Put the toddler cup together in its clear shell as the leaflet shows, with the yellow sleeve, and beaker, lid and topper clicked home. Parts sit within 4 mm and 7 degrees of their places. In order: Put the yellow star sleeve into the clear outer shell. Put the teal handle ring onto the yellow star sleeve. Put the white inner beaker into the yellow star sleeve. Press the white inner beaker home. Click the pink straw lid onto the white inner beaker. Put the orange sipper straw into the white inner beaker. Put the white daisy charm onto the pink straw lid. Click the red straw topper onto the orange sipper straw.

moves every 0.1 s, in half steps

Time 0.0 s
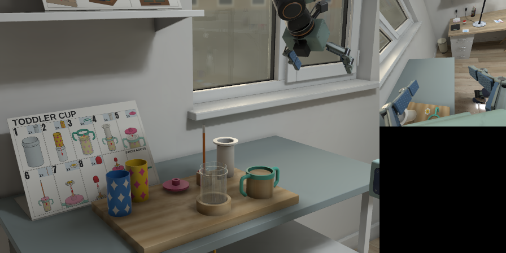C515 R592543559550564558577498436138e627454488

hold
R484506499500494500500
R460518498500486500494
R434530495500478500500
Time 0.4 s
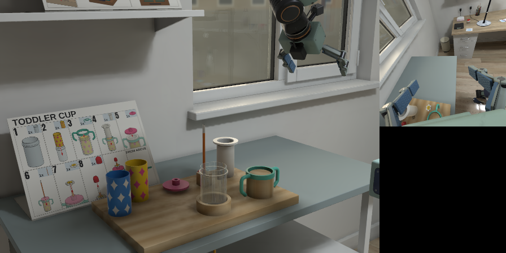C515 R587546559546564562581498442134e625455488

R412538494501472502490
R402542494501468502500
R401542495501466502496
R400542494501466502500
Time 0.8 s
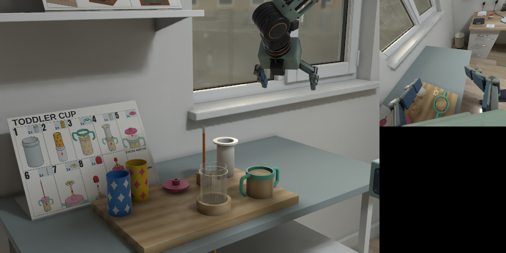C515 R566555557530563571593499462123e614457490

R401542492501466502496
R401544492501464502500
R402542494501464502497
R401542492501466502500
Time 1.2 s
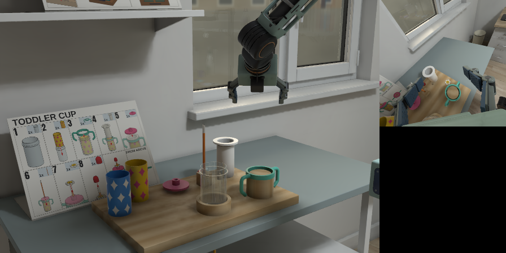C515 R544564556511562577599499487116e603461492

R400542494501466502496
R401542495501466502500
R402542494500466503496
R401542492500464503500
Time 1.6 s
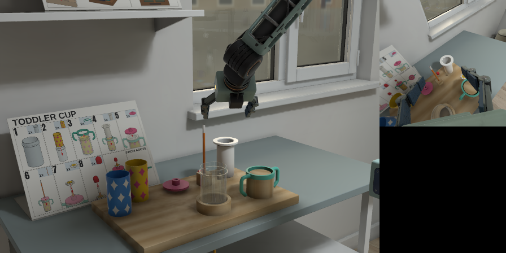C515 R523574554491562578599500512107e592467494

R401542492501464502496
R401542492501464502500
R400542494501464502496
R401540495501466502500
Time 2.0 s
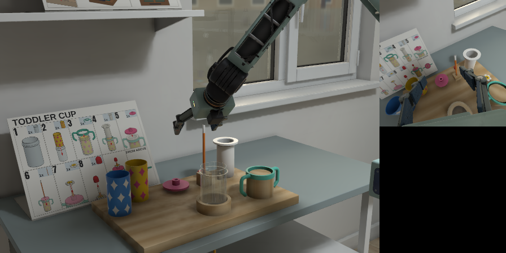C515 R501584552471562573593500537099e582475496

R402540494501466502496
R402540494501464502500
R402540494501466502496
R406540496501468502500
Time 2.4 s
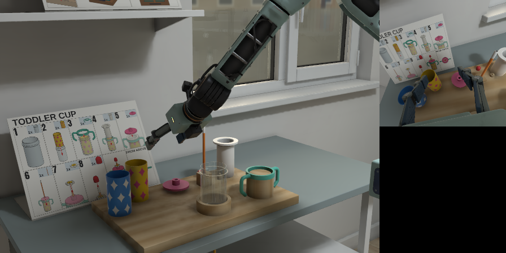C515 R482592550456561566583499556090e572484499

R412536497501468502500
R430528498501474504500
R450518498500482503500
R472508499501490502500
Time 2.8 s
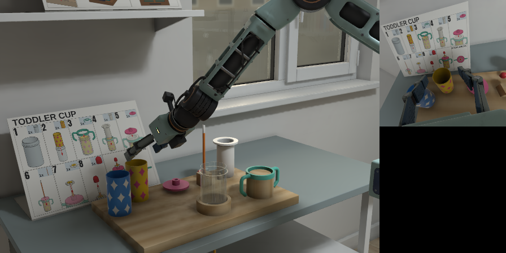C515 R466599549444561556571500571090e566493502

hold
hold
hold
hold
hold
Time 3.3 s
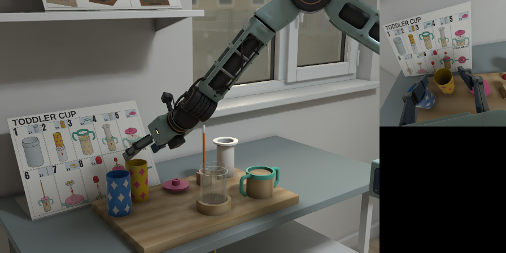C515 R465599549443560556570500571090e566493502

R484512509
R474524515
R480532513
R492526506
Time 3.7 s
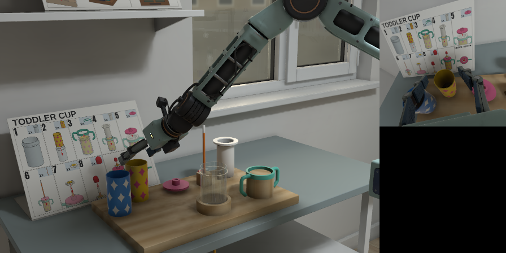C515 R461603551443560556570500571090e563499503

R498514501
R500506500500498500500
hold
R500500500500500500471
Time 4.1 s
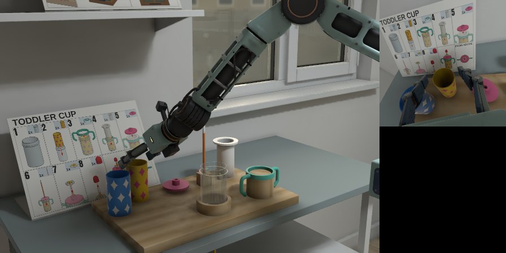C515 R461605552443560556570500572090e562500503

hold
hold
hold
hold
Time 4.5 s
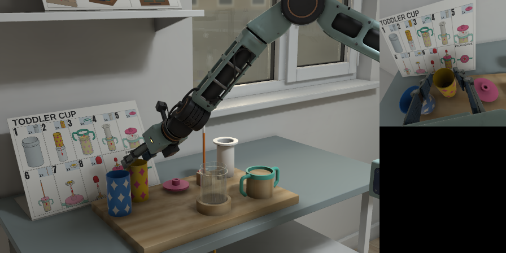C515 R461605552443560556570500572063e562500503

hold
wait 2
R500474500
R504448499
R522430493
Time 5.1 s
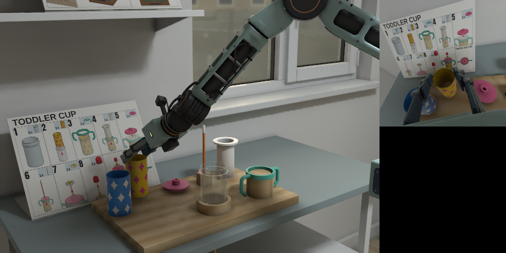C515 R461600551443560556570500572063e564496503

R543430484
R564434479
R576444475
R581448474
